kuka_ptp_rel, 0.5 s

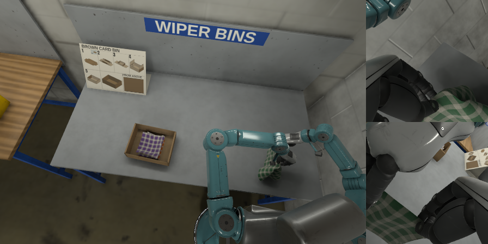R joints 80 29 -58 91 93 -81 -32, 498 -65 1007, -1 0 -100, 2 100 0, 0, tips 16 42 122, 21 56 125, 5 57 124. L joints 104 19 -93 103 101 -52 -9, 407 -63 1007, 0 1 -100, 1 100 1, 0, tips 16 -42 122, 22 -55 125, 4 -56 124. Torso joints 282. Base. Camera 46 424 1978, 44 5 -90, 19 -98 5

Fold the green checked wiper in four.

R: PTP_REL {A1 2.89, A2 -0.72, A3 1.28, A4 -0.69, A5 1.59, A6 -2.53, A7 1.50}
R: GRIP(0.1)
L: PTP_REL {A1 2.53, A2 0.11, A3 3.15, A4 -0.54, A5 3.02, A6 -3.24, A7 0.05}
L: GRIP(13.2)
L: SET_thumb({thumb_x -2.6, thumb_y 24.5, thumb_z 8.7})
L: SET_index({index_x 0.3, index_y -17.7, index_z 5.3})
L: SET_middle({middle_x -0.4, middle_y -10.3, middle_z 3.5})
